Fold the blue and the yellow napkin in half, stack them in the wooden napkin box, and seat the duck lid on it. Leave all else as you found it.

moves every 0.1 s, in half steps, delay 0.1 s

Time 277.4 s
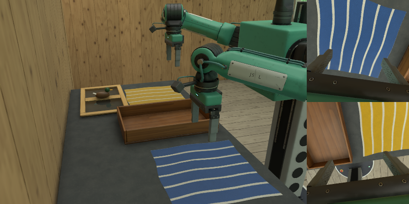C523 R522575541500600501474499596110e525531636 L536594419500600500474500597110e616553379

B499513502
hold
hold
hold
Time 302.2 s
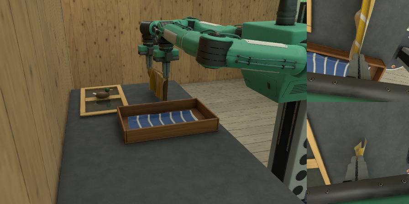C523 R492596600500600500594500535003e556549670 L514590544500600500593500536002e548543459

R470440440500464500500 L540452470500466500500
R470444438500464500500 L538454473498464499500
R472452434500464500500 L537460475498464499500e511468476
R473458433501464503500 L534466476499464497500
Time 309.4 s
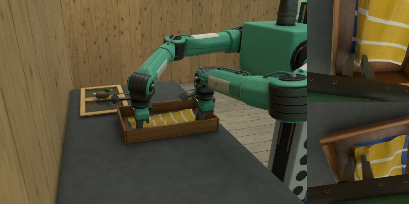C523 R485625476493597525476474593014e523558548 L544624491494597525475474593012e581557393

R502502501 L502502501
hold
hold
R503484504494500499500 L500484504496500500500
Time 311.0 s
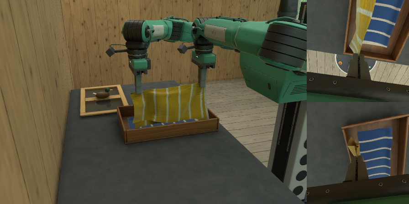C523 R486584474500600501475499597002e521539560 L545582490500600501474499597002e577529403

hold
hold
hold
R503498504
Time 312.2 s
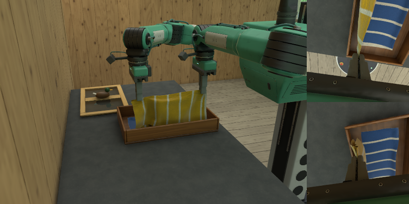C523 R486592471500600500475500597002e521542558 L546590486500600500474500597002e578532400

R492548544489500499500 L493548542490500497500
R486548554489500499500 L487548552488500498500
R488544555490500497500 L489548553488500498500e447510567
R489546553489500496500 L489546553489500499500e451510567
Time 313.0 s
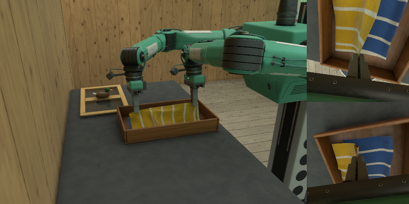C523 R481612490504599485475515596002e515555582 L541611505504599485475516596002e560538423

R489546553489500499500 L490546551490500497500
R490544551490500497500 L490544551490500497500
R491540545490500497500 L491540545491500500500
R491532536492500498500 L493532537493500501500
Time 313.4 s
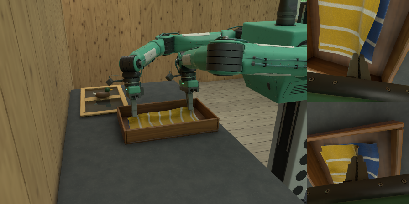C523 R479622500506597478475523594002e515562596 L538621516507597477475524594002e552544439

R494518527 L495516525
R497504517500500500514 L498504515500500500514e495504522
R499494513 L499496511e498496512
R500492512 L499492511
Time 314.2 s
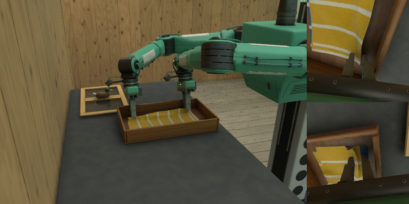C523 R477624507507597475475525594016e516565604 L536623523507597475475526593016e550545449

hold
hold
R502498497 L502498497
hold
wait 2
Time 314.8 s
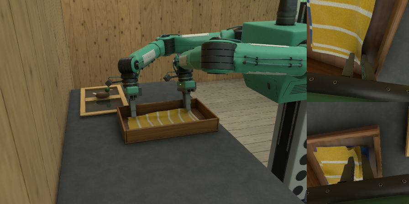C523 R477624507507597476475525594016e516565603 L536623522507597475475526593016e550545448

R503480499502500501500 L503482499502500501500
R502458501505500503500 L502462501508500502500
R501430503511500504500 L503434499514500503500
R500418509518500505540 L503416490516500504540
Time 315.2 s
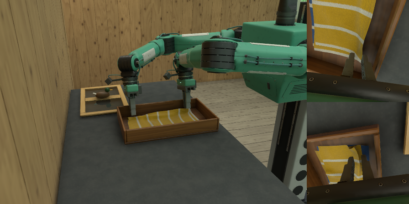C523 R477621507506597477475524594016e516562603 L536620522506597477475523594016e550544447

R486426529516500509540 L508422461514500503540
R472448551512500511540 L516444431512500502540e537474404
R460474567508500511520 L519468408510500503525
R457492570504500509500 L521484397506500501500
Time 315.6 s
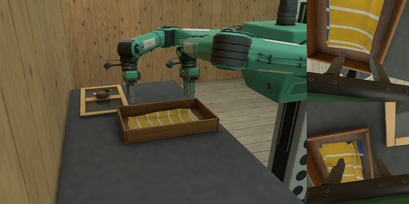C523 R473607513500599487474513596069e516553603 L538605515503599488475513596064e556537433

R456500571501500510500 L522492391504500500500
R457502572500502512500 L522494391
R457500572502502513500 L523494394503500499500e571506402
R457500572503500511500 L524492395504500500500e579504407
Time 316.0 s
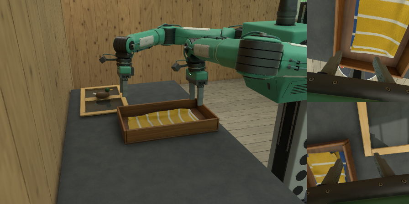C523 R464606528493599489474509596070e518553613 L542603493502600492475508596070e568538410

R456498571503500511500 L523492394
R457500572503502511500 L523494394503500502500
R456500574502502513500 L523494394503500502500
R457500572500500512500 L523492394504498500500
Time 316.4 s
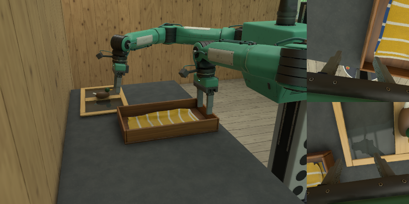C523 R454607543485598491474505596070e520553622 L546601471501600495475505597070e586539391

R457500572500500512500e511498529 L521492393e601512437
R456500571503502511500 L522492395502500501500e600512448
R459498569503502511500 L520492402503500502500e594516458
R463500562501502510500 L518494409e586518465
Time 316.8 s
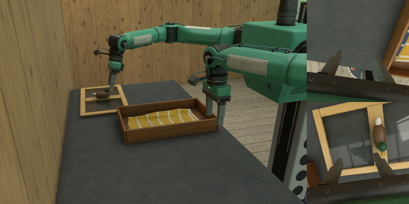C523 R445607558477597492474502597070e523552629 L551600449501600498474502597070e608542377

R473500549501502507500 L514496430502500501500
R482500533502500505500 L509496455
R491498516 L505496478
L504498493500500500500
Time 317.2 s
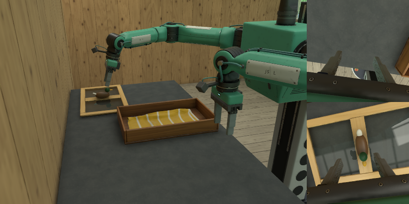C523 R438607568472596493475500597070e525553633 L554599433500600500474500597070e623546372

hold
L502498501
hold
hold
R502498501 L501498503
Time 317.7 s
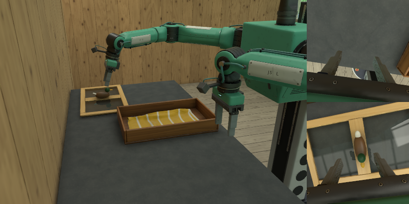C523 R438607568471596493475500597070e525553633 L554599432500600500474500597070e624546371

L500498504
hold
hold
hold
R495512504
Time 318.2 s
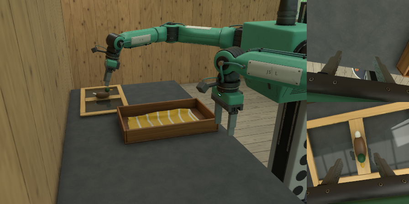C523 R438607568471596493475500597070e525553633 L554599433500600500474500597070e624546372

R487528507
R481548505
R478560502
R483556497
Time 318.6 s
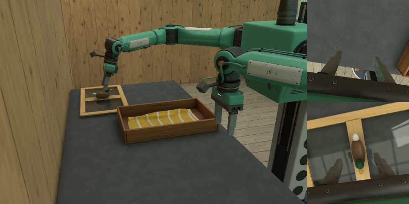C523 R434615569472596493475500597070e524555631 L554599433500600500474500597070e624546372

R489542499
R492530498
R494526499
R498514499
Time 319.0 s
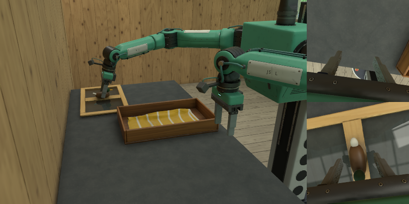C523 R432624569472596493475500597070e522560628 L554599433500600500474500597070e624546372

hold
hold
R502498501499500502460
R502498501500500500460
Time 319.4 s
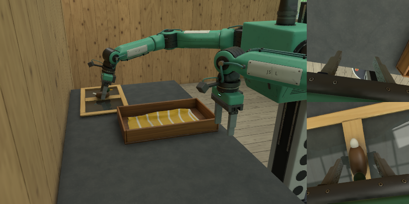C523 R431625569471596493475500597069e522561627 L554599433500600500474500597070e624546372

R502498501500500500460
R502498501500500500464
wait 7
R501498503
hold
hold
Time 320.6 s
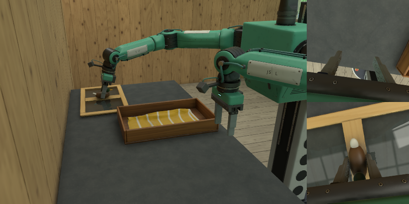C523 R431625569471596493474500597036e522561627 L554599433500600500474500597070e624546372

R503478502
R505456503
R508426502
R516408500
R524400493499504502500
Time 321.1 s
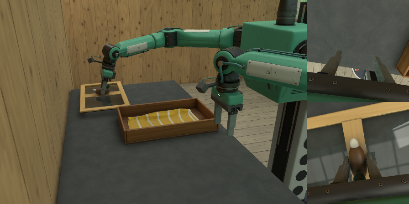C523 R432618569472596493475500597036e523558629 L554599433500600500474500597070e624546372

R532410484500512500500 L503498499
R546440466500524500500
R559468448500532500500
R568488439500536500500
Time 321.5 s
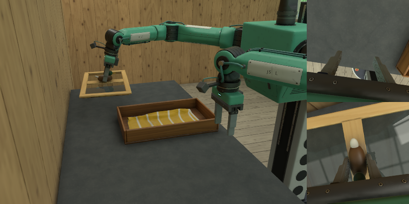C523 R438601566471595496484500599036e524551631 L554599433500600500474500597070e624546372

R568494439498536499500
R568498439498536499500
R569496438500538500500e487488465
R569496438500538500500e486486460
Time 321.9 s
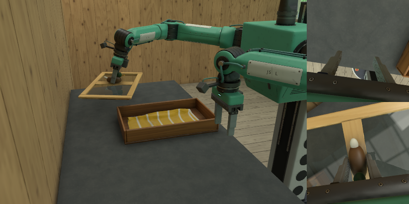C523 R452600554470595503512500599036e523549628 L554599433500600500474500597070e624546372

R569496438500538500500e484490455
R568496439498538499500e483494449
R568496439498538499500e484496447
R568496439500536500500e484498443
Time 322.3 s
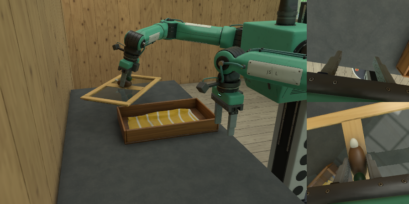C523 R466600541472595512540500592036e520546619 L554599433500600500474500597070e624546372

R571496439500536500500e486494439
R571496439500538500500
R568496439500538500500
R568496439500538500500
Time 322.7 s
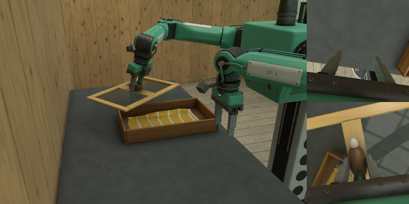C523 R480600528477595519564500577036e517545608 L554599433500600500474500597070e624546372

R568496439498538499500
R568496439498538499500e497482432
R566498443500536500500e501472436
R558498450500530500500e502482439
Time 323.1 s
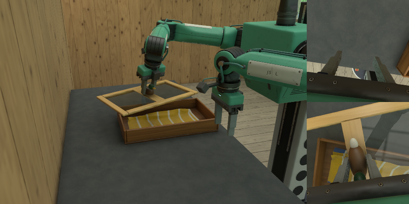C523 R494600515484596525583500555036e516543594 L554599432500600500474500597070e624546372

R551504457500526500500e503486449
R543508464500524500500e505482450
R542512466500522500500e505488455
R537514470500518500500
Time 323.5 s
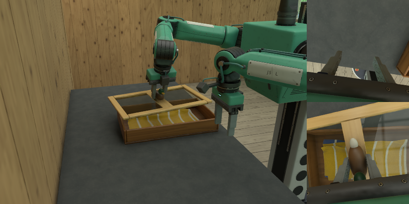C523 R505602505489595528593500536036e516539583 L554599432500600500474500597070e624546372

R529512477499514502500
R515504490499508502500
R505498498
hold
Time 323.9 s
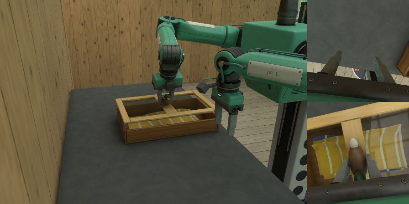C523 R511605500492595529597501526036e517539577 L554599432500600500474500597070e624546372

hold
R505504498496502495500
R510512499493504492500
R509520500494504494500
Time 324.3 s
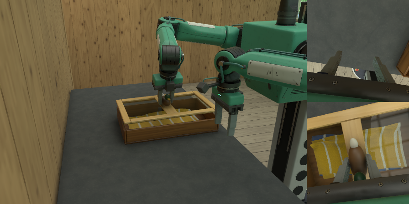C523 R511606499494596527597499525036e517540577 L554599432500600500474500597070e624546372

R503520502497502498500
R498512503498500499500
R493502508
R491498509
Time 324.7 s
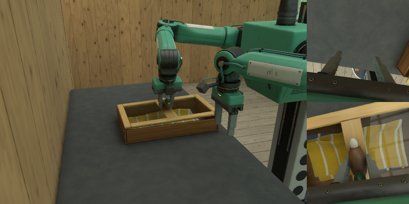C523 R511610500496597525597497524036e516543578 L554599432500600500474500597070e624546372

R491498509
R494500506502500501500
R497502505504500505500
R500504504506500506500
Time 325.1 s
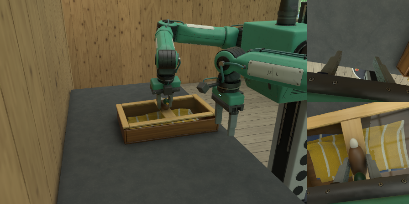C523 R510610500496597525597497524036e516544579 L554599432500600500474500597070e624546372

R500504504504500505500
R503506504
R503506502
R504504500
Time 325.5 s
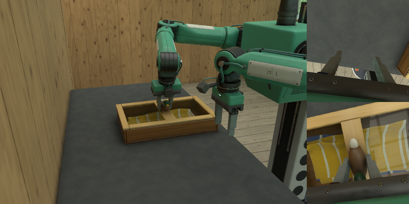C523 R510612500494596527597500524036e516544578 L554599432500600500474500597070e624546372

hold
R503504502
hold
R503506502500500500540
R503502502500500500540
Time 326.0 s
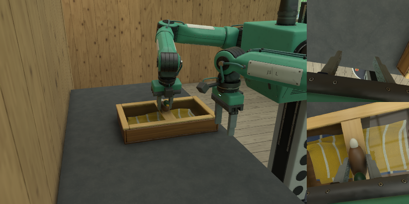C523 R510612500494596528597500524039e516544577 L554599432500600500474500597070e624546372

R503496502500500500531
R503492502
R503492502
R504480497
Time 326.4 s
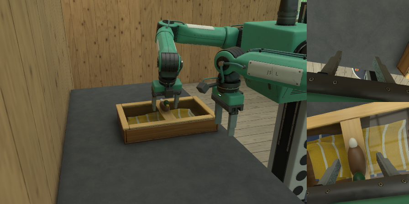C523 R510612500494596528597500524081e516544577 L554599432500600500474500597070e624546372

R504464493
R508440486
R514420483
R529410489e516436484
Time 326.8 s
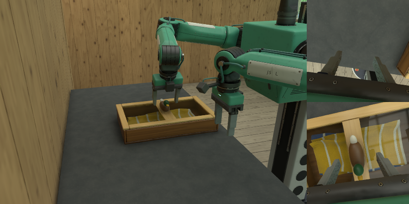C523 R511603498494596528597500524081e517541576 L554599432500600500474500597070e624546372

R542414498e520422493
R554422510e520432502
R558432514e519440506
R547450515e520444504
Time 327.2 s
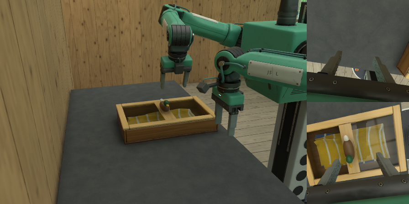C523 R520586498493596528597500524081e521526575 L554599432500600500474500597070e624546372

R534466510e515458502
R518484505
R507494504
hold
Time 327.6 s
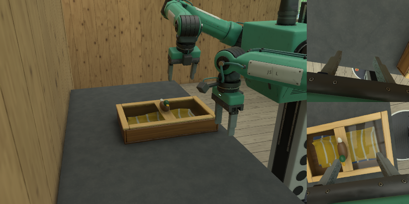C523 R526580499493596528597500524081e524517576 L554599432500600500474500597070e624546372

hold
hold
hold
hold
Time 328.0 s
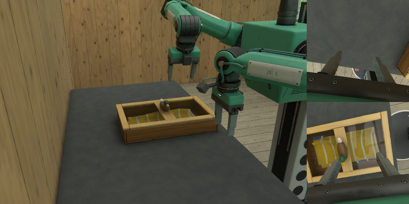C523 R526580499494596528597500524081e524517577 L554599432500600500474500597070e624546372

hold
hold
hold
hold
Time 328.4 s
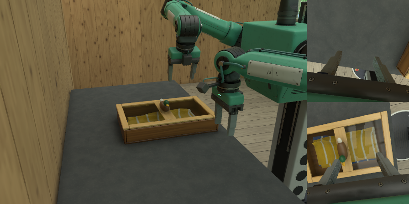C523 R526580499494596528597500524081e524517577 L554599432500600500474500597070e624546372

done
